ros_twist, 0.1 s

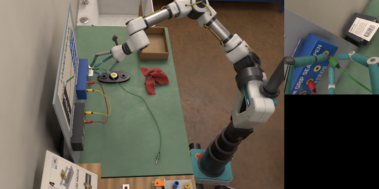R 809 -154 257, 75 8 -65, -65 -7 -76, 26, tips 0 -18 200, 17 10 199, -18 10 200. Camera 591 760 1314, -3 -59 -81, -100 -6 7

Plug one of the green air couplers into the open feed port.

twist: {linear: {x: -0.031, y: 0.004, z: 0.003}, angular: {x: 0.04, y: -0.32, z: 0.04}}
gripper: {position: 0.026}
thumb: {thumb_x: 0.000, thumb_y: 0.000, thumb_z: 0.000}
index: {index_x: 0.000, index_y: 0.000, index_z: 0.000}
middle: {middle_x: 0.000, middle_y: 0.000, middle_z: 0.000}
